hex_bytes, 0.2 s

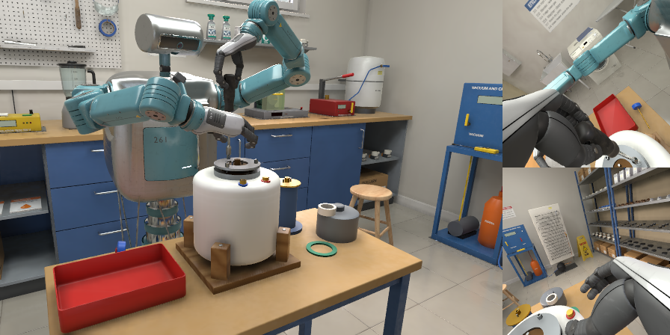R -32 154 835, 20 57 79, 97 0 -24, 46, tips 15 17 124, 22 78 125, 4 77 125. L -60 29 1021, 0 100 -1, 78 0 63, 22, tips 14 -29 124, 20 -66 125, 4 -65 125. Base. Camera 1243, 1 26 97, 100 -3 0

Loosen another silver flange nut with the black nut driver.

80080080080080080084F8008008008008008008008008007FE802823800800800ECD800800800800800800800800800800800800
